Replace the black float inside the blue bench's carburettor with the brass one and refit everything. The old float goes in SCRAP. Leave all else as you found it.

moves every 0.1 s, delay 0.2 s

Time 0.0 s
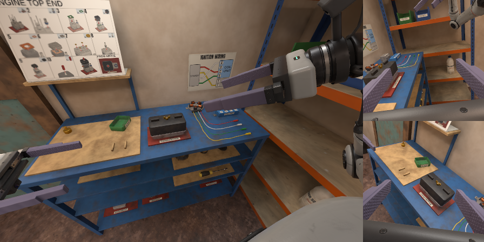C538 R524538327426550545549495587128e617566296 L430574297593507537537502407128e393591205 E475538

hold
B501500497
B504500488
B508500476
B512500464
R501500501 L501500501 B515499454
R501500500 L501500501 B518499445
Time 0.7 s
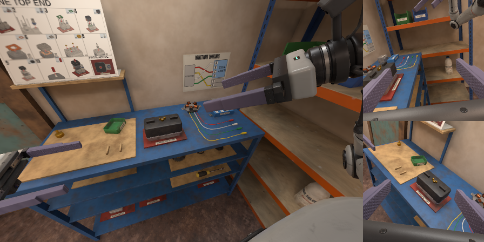C538 R524538327426550545549495587128e616566297 L430574298593507537537502407128e394591203 E475538

B521499437
B523499431
B525498427
B525498425
L501500501 B525498425
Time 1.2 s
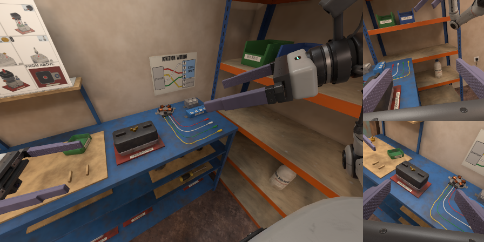C538 R524538327426550545549495587128e615566297 L431574298593507536536502407128e394591201 E475538

R501500500 B524498426
L500500500500500500500 B523499429
B522499435
B520499442
B517499450
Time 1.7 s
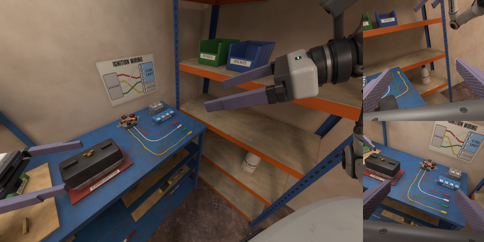C538 R524538327426550545549495587128e615567297 L431574298593507536536502407128e394591202 E475538

B513499460
R499500499 L499500499 B509500471
B506500482
hold
R499500500 L499500499
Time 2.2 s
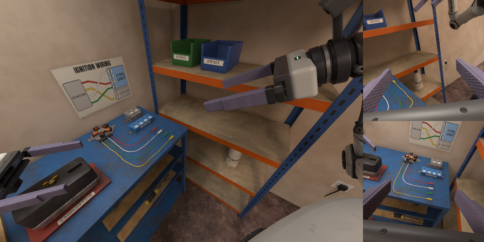C538 R524538327426550545549495587128e616567296 L430574298593507536536502407128e393591205 E475538

hold
hold
hold
hold
E508501
E530502
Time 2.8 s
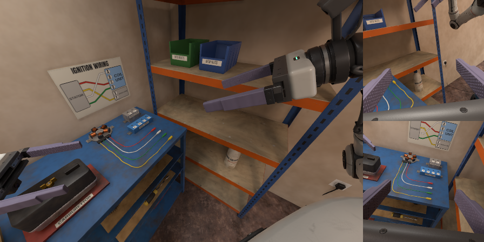C538 R524538327426550545549495587128e617566296 L430574297593507536536502407128e393591206 E475538

E562505
E594507
E621510
E638511
E645512
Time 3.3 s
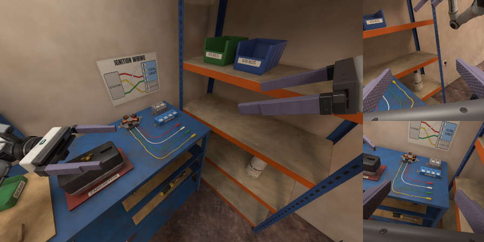C539 R551537318441550564572495570128e631566261 L453574315599507509509502400128e391591238 E491539

E639511
E621510
E593507
E558504
hold
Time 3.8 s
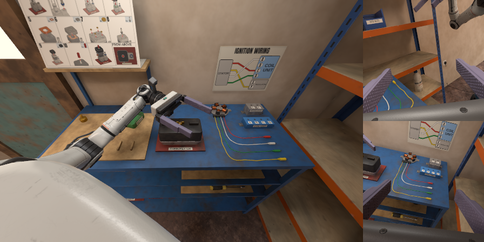C543 R599536263499550587600495503128e620565167 L524573327579507440439502420128e427589311 E534542

hold
hold
hold
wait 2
L499501502504500501460
L497503505509501502460
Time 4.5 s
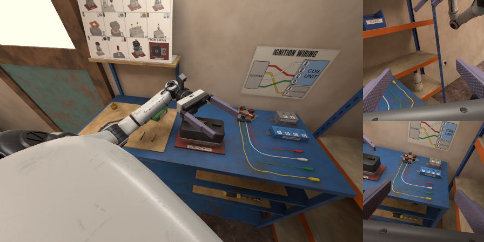C543 R603536249512550586599495489128e610564151 L539572323570507429428502430128e440589321 E542543

L496504507513501503460
L496504508516501504500
L495505509518502504460
L494505510518503504460
L494505510518504505470
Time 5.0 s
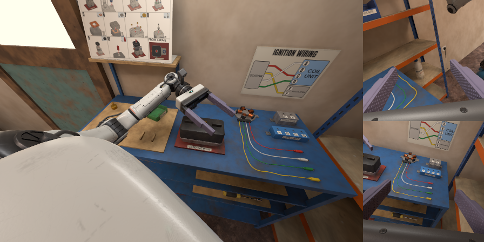C543 R603536249512550586599495489128e610564151 L537574326568523431427511432094e439584325 E542543

L494505510518504505500
L494505511518504505500
L493505511518505505500
L493505511517506505500
L494504511517506506500e504481510
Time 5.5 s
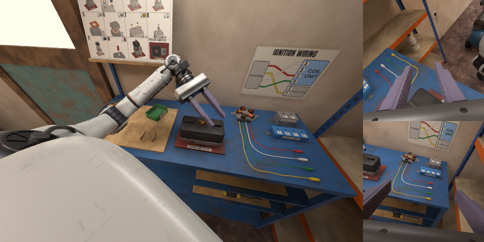C543 R603536249512550586599495489128e610564151 L534577331560552439421526444046e440575331 E542543

L494504511517506506500e502478510
L493504511516507506500e500477509
L492504511516508506500e501478508
L493504512516508507500e502479507
L493505512515508507500e502476507
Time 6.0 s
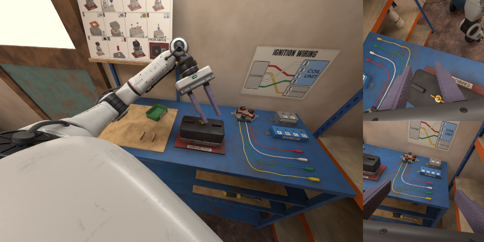C543 R603536249512550586599495489128e610564151 L530579338546576453412531464046e442565337 E542543

L493505512515508508500e500475506
L493505511515508508500e501477505
L493505511514509508500e505481504
L493506511514509509500e506483503
L493507510514509509500e506480503
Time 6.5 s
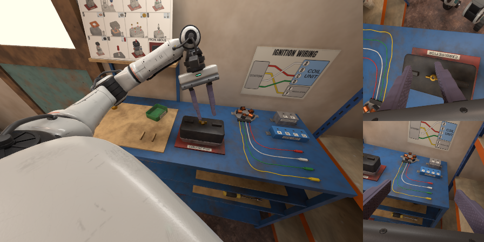C543 R603536249512550586599495489128e610564151 L526582344527592472404524487046e443552340 E542543

L494508508513510510500e506483502
L495509507512509510500e510485502
L497508505510508508500e508485502
L498505504507506506500e504488500
L498502502504503503500e503492501
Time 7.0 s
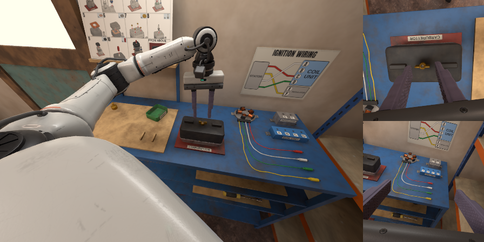C543 R603536249512550586599495489128e610565151 L522587349506600494401507509046e447542342 E542543

hold
hold
hold
L506508499499492500500
L510516499500484500500
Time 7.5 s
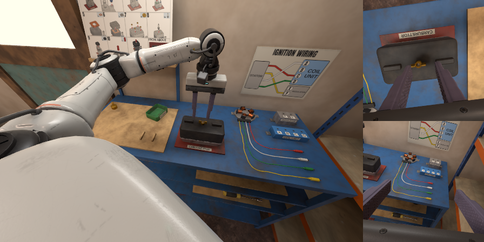C543 R603536249512550586599495489128e610564151 L521588350500600500401500515046e449538342 E542543

L508518499500481500500
L503516500500479500500
L500511500500468500500
L500505500500457500500
L500501500500452500500
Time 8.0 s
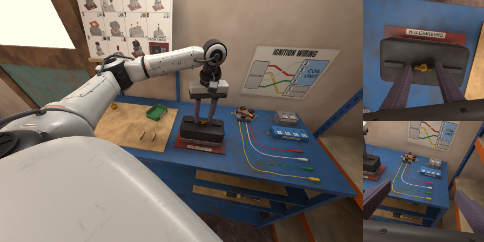C543 R603536249512550586599495489128e610564151 L524595350500600500401500487046e451541342 E542543

L500501500500450500500
L500502500500450500500
L500502500500450500500
L500501500500450500500
L500501500500454500500
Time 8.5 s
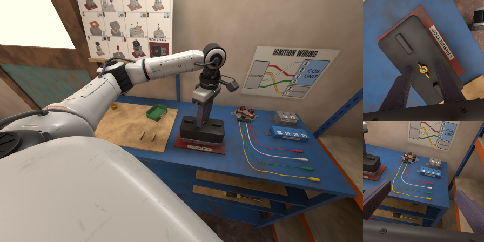C543 R603536249512550586599495489128e610564151 L524596350500600500448500415046e451543342 E542543

L500501500501472500500
L500500500501490500500
hold
L500500500500500500460
L500500500500501500460
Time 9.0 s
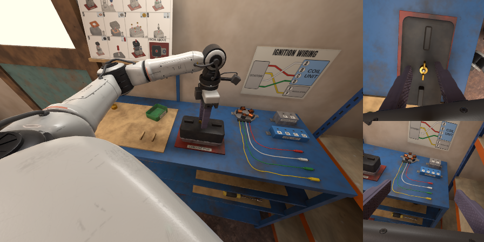C543 R603536249512550586599495489128e610564151 L524597350500600500509500400046e451543342 E542543

L500500500500501500460
L500500500500500500462
hold
hold
hold
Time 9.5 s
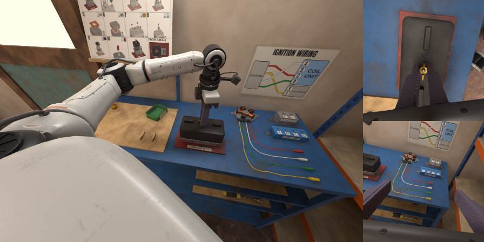C543 R603536249512550586599495489128e610564151 L524597350500600500509500400015e451543342 E542543

hold
L500500500500478500500
L500500500500457500500
L500500500500450500500
L500500500500452500500
L500500500500470500500
L500500500500490500500
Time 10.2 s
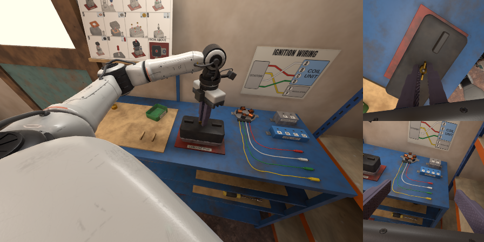C543 R603536249512550586599495489128e610564151 L524597350500600500557500418014e451544342 E542543

hold
hold
L500500500500500500530
hold
hold
hold
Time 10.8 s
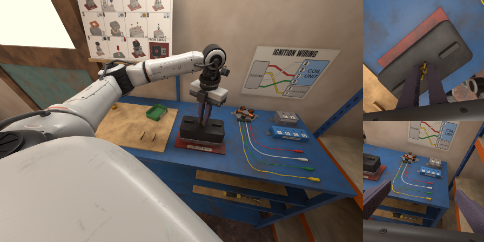C543 R603536249512550586599495489128e610564151 L524597350500600500577500436014e451544342 E542543

hold
hold
L501498496500503500500
L501494489500510500500e499495500
L499493484500515500500e498495500
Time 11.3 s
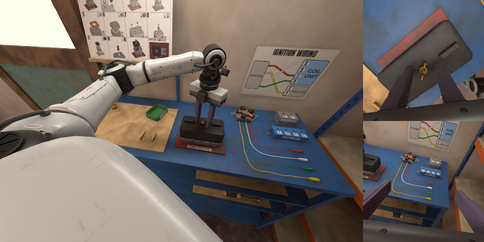C543 R603536249512550586599495489128e610564151 L524597349500600500576500435044e451544342 E542543

L495497483500516500500e494499500
L495500485500516500500e494501500
L498500487500516500500e499500500
L503500488499516500500e503500500
L508500491499516500500e508501500
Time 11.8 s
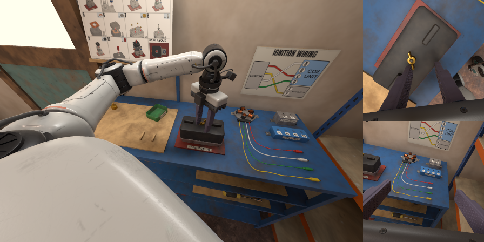C543 R603536249512550586599495489128e610565151 L523595342500600501556501417045e450543342 E542543

L511500495499516500500e512500500
L514500500500516500500e514500500
L515500504500512500500e514500500
L516500508500507499500e512498500
L511500512500503499500
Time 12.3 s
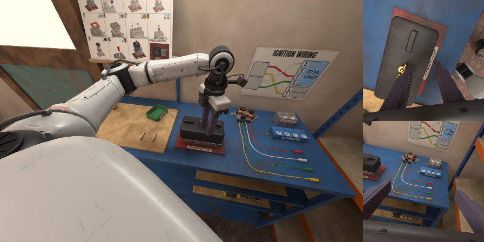C543 R603537249512550586599495489128e610565151 L528596339499600500529500404044e454544342 E542543

L504499514500502500500
L498500513500502500500
L493500512
L486500509501502500500
L481500505501502500500
